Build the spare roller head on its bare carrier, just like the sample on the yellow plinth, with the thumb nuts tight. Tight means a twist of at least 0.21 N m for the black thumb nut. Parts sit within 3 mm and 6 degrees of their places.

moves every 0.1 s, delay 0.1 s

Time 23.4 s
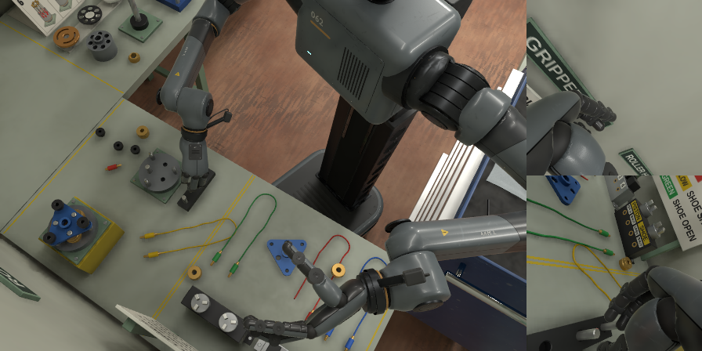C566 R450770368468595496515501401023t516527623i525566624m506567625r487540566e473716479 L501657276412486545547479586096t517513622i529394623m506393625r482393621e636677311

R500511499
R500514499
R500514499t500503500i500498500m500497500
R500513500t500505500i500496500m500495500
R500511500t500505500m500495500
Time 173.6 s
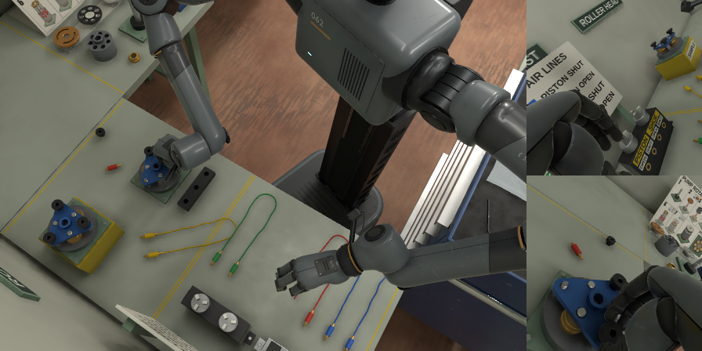C566 R433769378500600500429500571024t515526624i525567624m506566624r486543556e439678437 L514737293466593485590537522036t517479624i526427625m506427625r487460567e624652302

Rt501495500i500505500m500506500r500499502 L501500500
Rt501494500r500499505
Rt500496500r500498506
R500500499500497500500t500499500r500498506
R500500499500486500500i500501500r500499505
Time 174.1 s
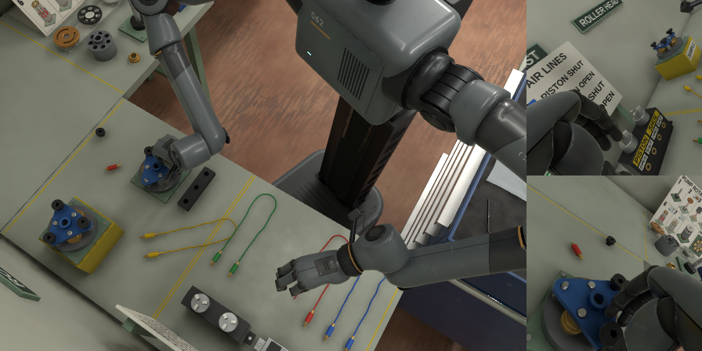C566 R433769377500600500428500570035t517521624i526572625m506572624r487541562e439678437 L514738293466593485590537522036t517479624i526427625m506427625r487460567e624651302

R500500500500474500500r500500504
R500500501500461501500e497486517
R501500501500452501500
R501500501500449500500e498479531
R501500501499448500500
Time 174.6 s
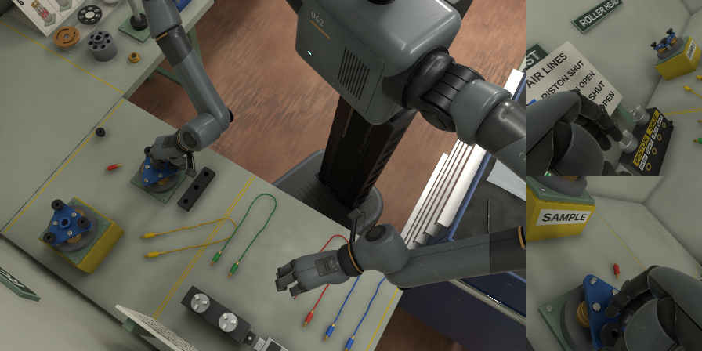C566 R434770377499600501401499512035t517521624i526572625m506572624r487540566e438672444 L514737293466593485590537522036t517479624i526427625m506427625r487460567e625652302

R500500501499447500500e503479536
R500500501500447499500
R500500501500448499500e506483527
R500500501499447500500
R499499501499447500500
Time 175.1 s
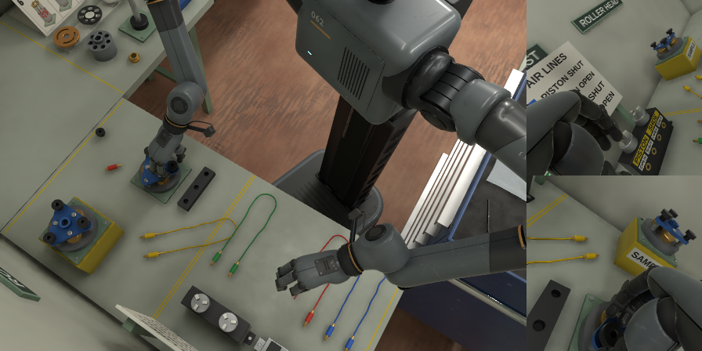C566 R434770377499600501444500417035t517521624i526572625m506572624r487540567e440661463 L514737293466593485590537522036t517479624i526427625m506427625r487460567e625652302

R500500502500448499500
R499500501500448499500
R498500501500448499500
R499500501500448499500
R499499499500448499500
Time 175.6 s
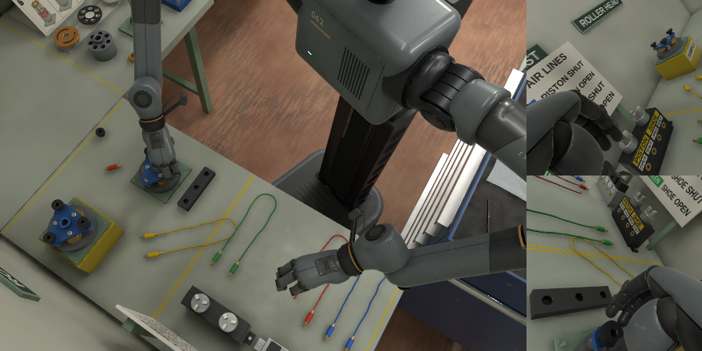C566 R434770378499600500539501408035t517521624i526572625m506572624r487540567e439663461 L514737293466593485590537522036t517479624i526427625m506427625r487460567e625651302

R499500499500448499500
R499500499501448500500
R499499498501448500500
R499499498501447500500
R499500498501447500500
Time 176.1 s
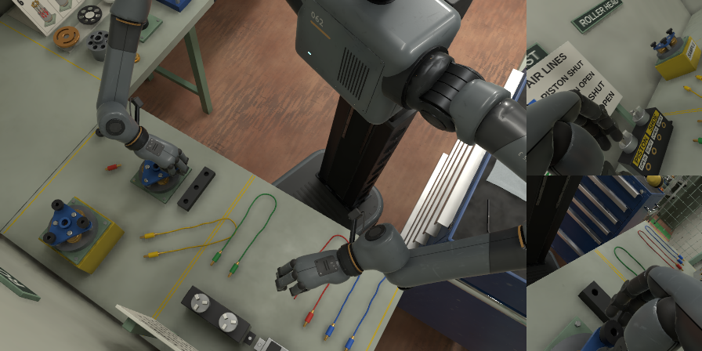C566 R434770378499600500598501482035t517521624i526572625m506572624r487540567e437669440 L514738293466593485590537522036t517479624i526427625m506427625r487460567e625651302

R500500499501448500500
R500500499501448500500
R499500498501448500500
R499499498501448500500
R500499498501449501500t500503500i500497500m500498500e509486471
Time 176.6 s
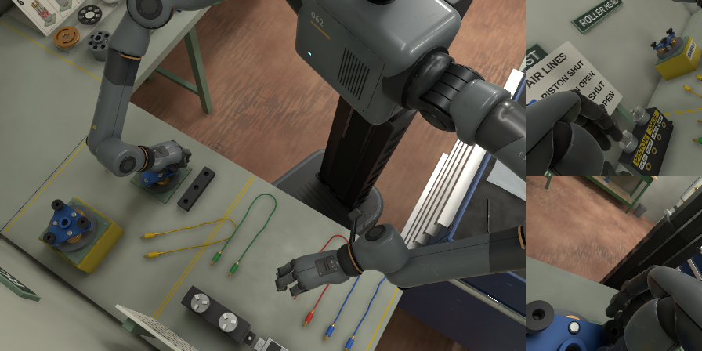C566 R433770378500600500569500572035t517521624i526572625m506572624r487540567e441669420 L514738293466593485590537522036t517479624i526427625m506427625r487460567e625651302

R500500499501456501500t500508500i499492500m500492500
R500500499500466500500t500506500i499494500m500495500
R500500499500481500500t501510498i500495499m500496499r500500499
Rt502522493i499490497m500491497r500500497
Rt504534486i499484494m500485493
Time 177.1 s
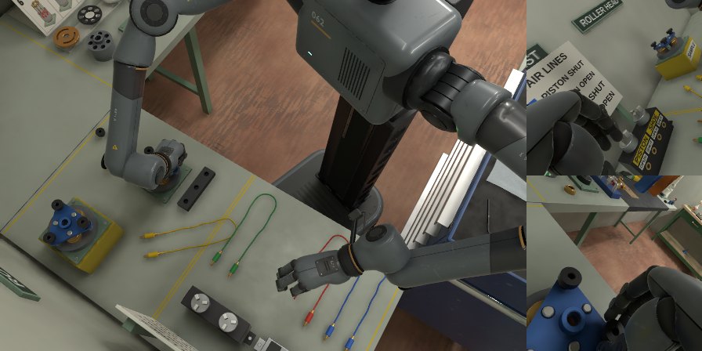C566 R433770377500600500525500597021t517529623i525566624m506566624r487540566e443665414 L514738293466593485590537522036t517479624i526427625m506427625r487460567e625652302

Rt504534485i499483494m500484493r500500497
Rt505534485i499482494m500483493r500500497
R500499501500502500500r500500497
R500499501500514500500r500500497
R500500501500527500500r500500497
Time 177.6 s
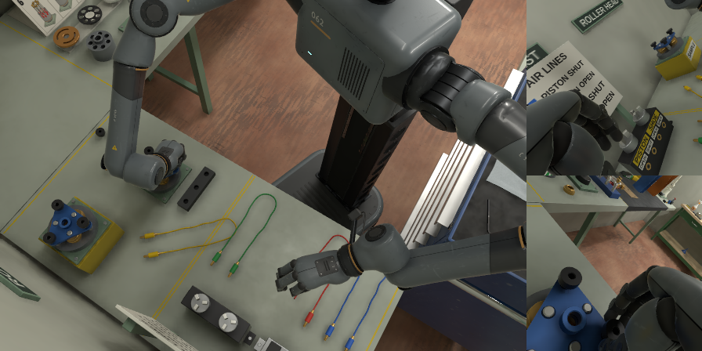C566 R433770377500600501533500594018t516531623i525565624m506565624r487540560e443666414 L514738293466593485590537522036t517479624i526427625m506427625r487460567e625652302

R501500501500540500500
R502500501499549500500r500501498
R502500500499553500500
R502500500499553500500e491504532
R502500500499553500500t505533485i499483494m500484493r500501499
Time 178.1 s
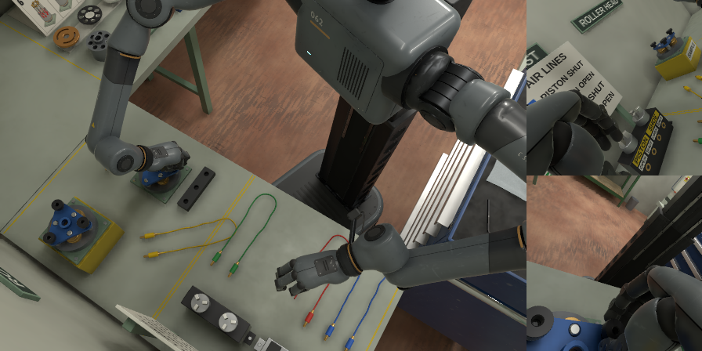C566 R433770378499600501595501533018t516530623i525565624m506565624r487541558e439670428 L514737293466593485590537522036t517479624i526427625m506427625r487460567e624652302

R502500499499553499500
R502500499499553499500
R502500499500553500500
R501500498500553500500t504532486m500485493r500501500
R501500498499552500500
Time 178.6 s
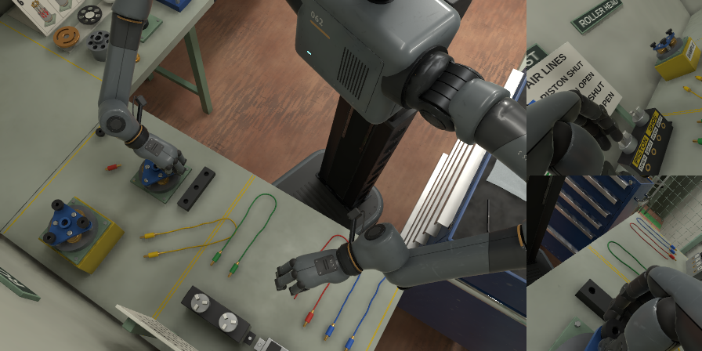C566 R434771378500600502578501437018t517530623i525565624m506565624r486542557e438668452 L514737293466593485590537522036t517479624i526427625m506427625r487460567e624651302

R501500498499545500500e505491532
R500499498499534500500
R499499498499518501500
R499500498499506501500
hold
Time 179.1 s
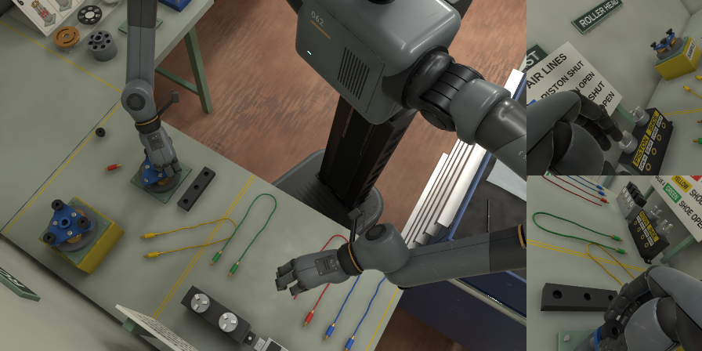C566 R434771378500600501535501406018t517530623i525564624m506565624r486543557e440665462 L514737293466593485590537522036t517479624i526427625m506427625r487460567e624651302

hold
R498500498500511500500
R498500498500524500500
R498500498500534501500
R498500498500542501500
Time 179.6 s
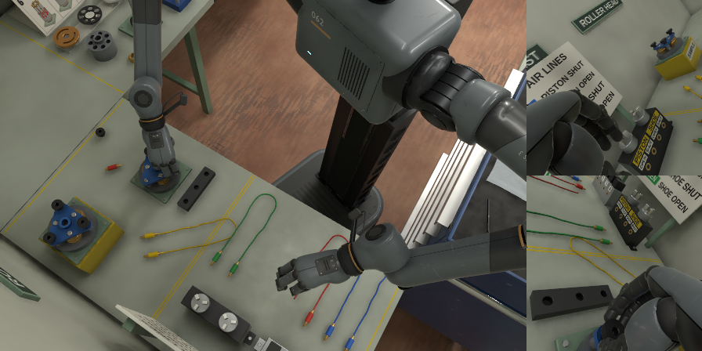C566 R434771378501600501503500400018t517530623i525564624m506565624r486543557e441663465 L514737293466593485590537522036t517479624i526427625m506427625r487460567e625651302

R498500499500546501500 L499500499
R498500499500545501500
R498500500500538501500
R498500500501529501500
R497500501501517501500 L499500501
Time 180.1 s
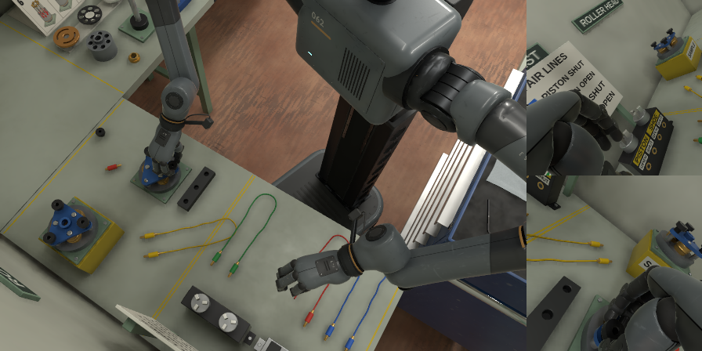C566 R434771378501600500438500422018t516530623i525564624m506565624r486543557e440661463 L514737293466593485590537522036t517479624i526427625m506427625r487460567e624651302

R497500501
hold
hold
R497500502500507501500
R496500502500514501500t507532487i499485495m500485494
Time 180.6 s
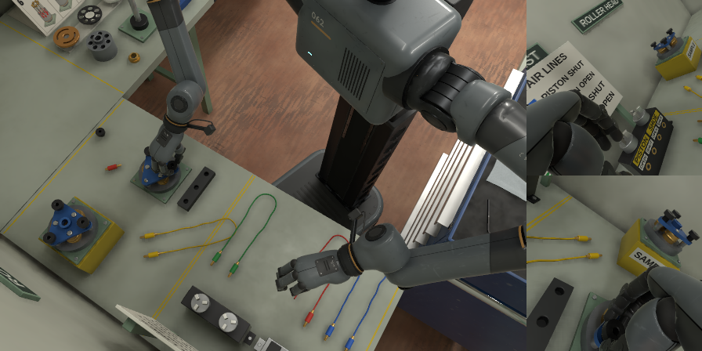C566 R434770378500600500429501429018t515530623i525564624m506565624r486543557e439662461 L514737293466593485590537522036t517479624i526427625m506427625r487460567e625652302

R496500502500516500500
R497500502500515500500e498502491
R497500503501509501500t508531487
R497500503501504501500
Rt508530488i499485495
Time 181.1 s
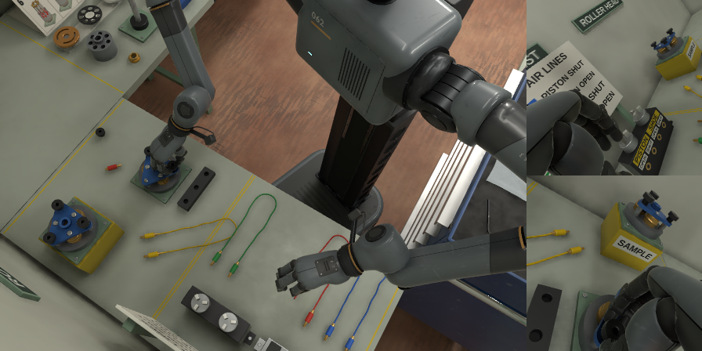C566 R434770378500600500415500447018t515530623i525564624m506566624r486543557e439664458 L514738293466593485590537522036t517479624i526427625m506427625r487460567e625652302

hold
hold
R497500503500507500500
R497500503500514500500
R497500503501516501500
R497500503501515501500
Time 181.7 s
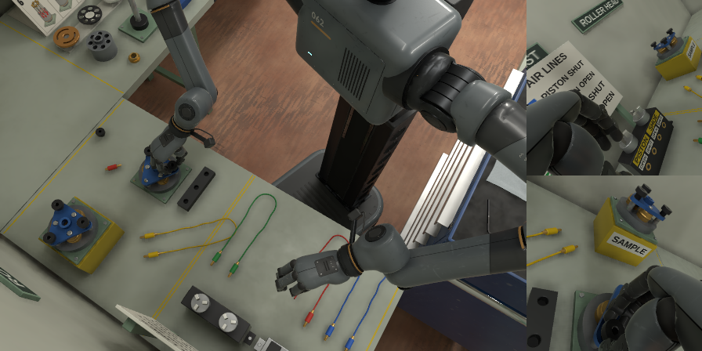C566 R434770378501600500410500455018t515530623i525564624m506566624r486543557e438665457 L514738293466593485590537522036t517479624i526427625m506427625r487460567e625652302

R497500504500510500500
R498500504500505500500t510530488i499486495m500485494
hold
hold
R497501505501508501500t505528488m500484493
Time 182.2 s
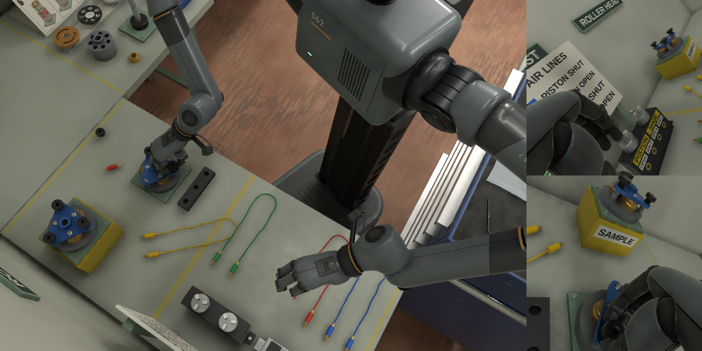C566 R434770377500600500405500469018t518531623i525564624m506566624r486543557e438667455 L514738293466593485590537522036t517479624i526427625m506427625r487460567e625652302

R497501506501514501500e499504492
R498500506501517500500t503529487e499504490
R498500506501516500500e499503491
R498501507501510500500t505530487i499486495m500482492
hold
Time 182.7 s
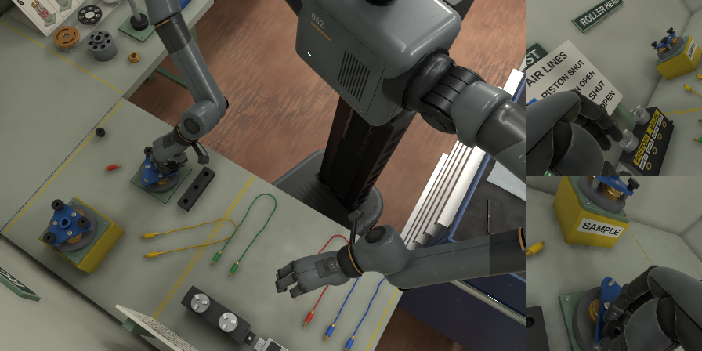C566 R434770377500600500401500489018t517531623i525563624m506567625r486543557e437669450 L514738292466593485590537522036t517479624i526427625m506427625r487460567e625652302

Rt507531487m500481492
hold
Rt503524491i499487496m500488495
R498499502500498500500t500509498i500495499m500496499
R498498500500496500500t499500500i500501500m500501500 L501499501
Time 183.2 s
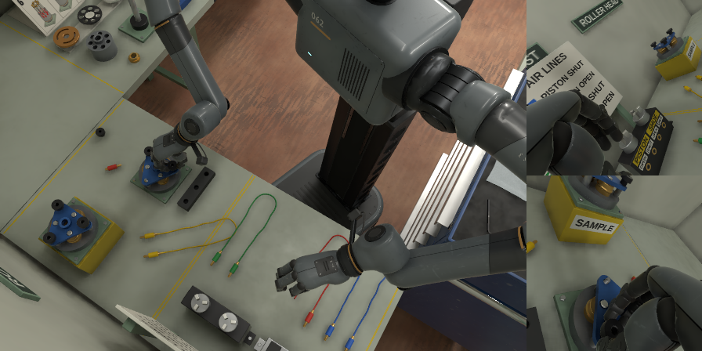C566 R434770378500600500400500492018t519530623i525565624m506565624r486543557e438669450 L514738293466593485590537522036t517479624i526427625m506427625r487460567e624652302

Rt499499500m500502500
R499499500500498501500i500502500m500503500
Rt500499499i500502500m500503500
Rt500495499i501506500m500506500r500499501
Rt499493499r500499505
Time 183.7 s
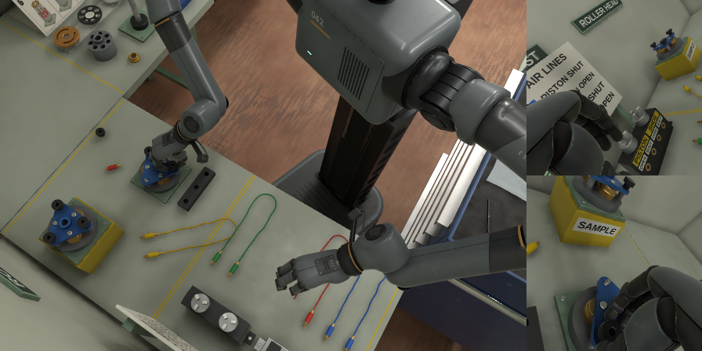C566 R434770378499600500401499488025t518527624i525568625m506568624r486543557e438668451 L514737293466593485590537522036t517479624i526427625m506427625r487460567e624651302

R500500499t499494500i500503500m500503500r500497507 L500500500
Rt499498500r500498507
R500500499t500500501
Rr500500503
hold
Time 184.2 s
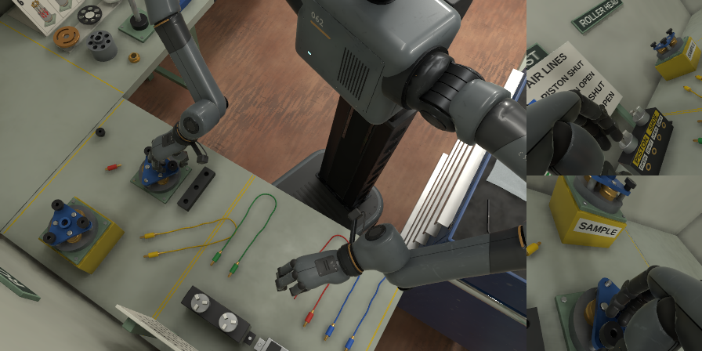C566 R434770377499600500401499488036t517520623i526572625m506573624r487540565e438668450 L514737293466593485590537522036t517479624i526427625m506427625r487460567e624651302

hold
R500488500
R498477502500499500500t500498500i500503500m500502500
R484477510500493500500e502478522
R470484520501487500500e506476533 L499500501
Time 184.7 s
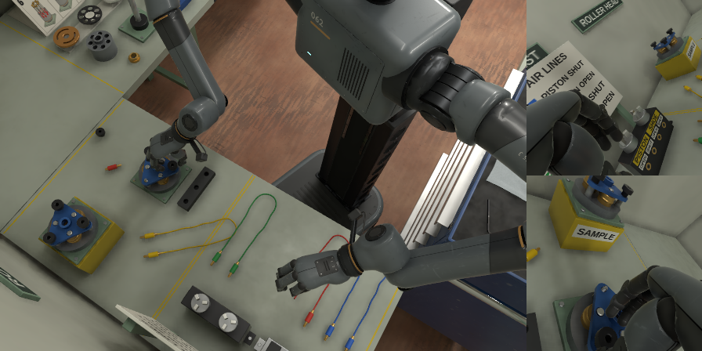C566 R433765377499600500401499487036t517520624i526573625m506573624r487540567e438666452 L514737293466593485590537522036t517479624i526427625m506427625r487460567e624651302

R460490526500484500500e510478539
R456495529500483499500
R455498529500482499500 L500499500
R455499528499482500500
R455499528499483500500
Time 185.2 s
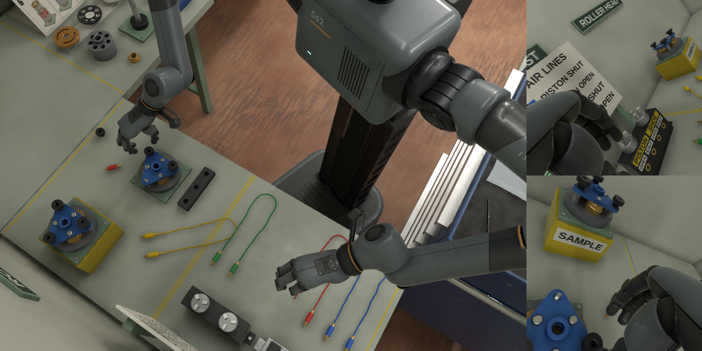C566 R413760391500600501409501459040t517519624i526575625m506575624r487540567e443655471 L514737293466593485590537522036t517479624i526427625m506427625r487460567e625652302

R455499528500483500500
R455501528500483500500
R456504527500483501500
R457509527500482500500
R459515526499483500500
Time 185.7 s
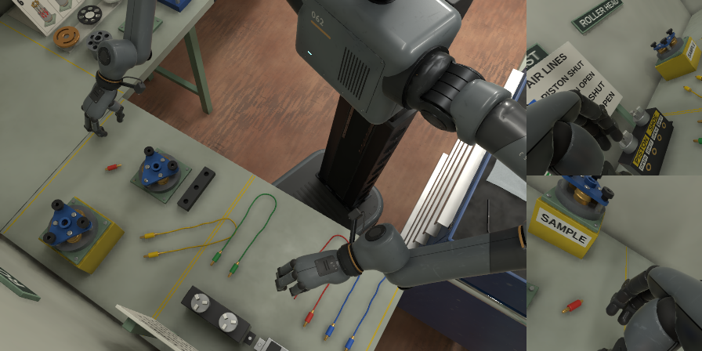C566 R386761408500600501430501429040t517519624i526575625m506575624r487540567e445655475 L514737293466593485590537522036t517479624i526427625m506427625r487460567e625652302

R467522520499485500500
R477529515500487500500e494537488
R487527507500492500500e498532491 L501500500
R496522503e499522494
R500511500e501509498
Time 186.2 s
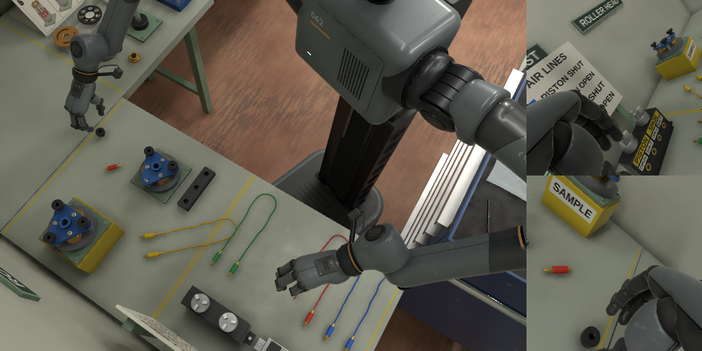C566 R373773416501600501448501415040t517519624i526575625m506575624r487540567e443668470 L514737293466593485590537522036t517479624i526427625m506427625r487460567e625651302

hold
R500500500
hold
R500501499
R500505497
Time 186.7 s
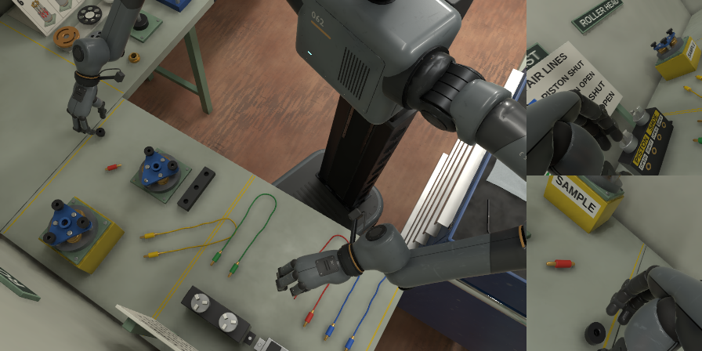C566 R373776416500600501448501415040t517519624i526575625m506575624r487540567e442671469 L514737293466593485590537522036t517479624i526427625m506427625r487460567e625651302

R500511494
R500514494
R500514495t500504500i500497500m500498500
R501514498t500506500i500495500m500495500
R500512499
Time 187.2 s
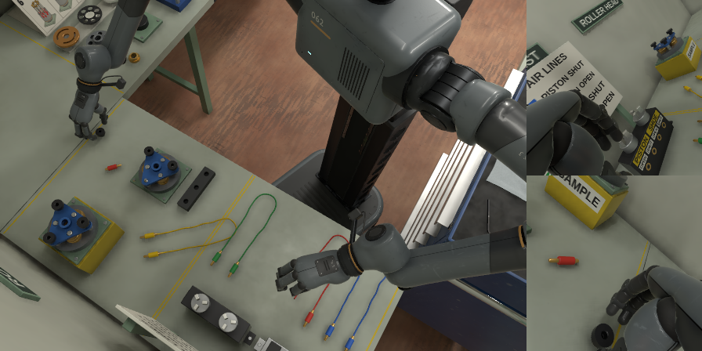C566 R373782414500600501448501415038t517520624i526575625m506574624r487540567e442676467 L514737293466593485590537522036t517479624i526427625m506427625r487460567e625651302

R500508500t500505500i500495500m500495500
R500502500t500504500i500495500m500495500 L500500500
Rt500504500i500495500m500496500
Rt500504500i500495500m500495500
Rt500499500i500500499m500495500
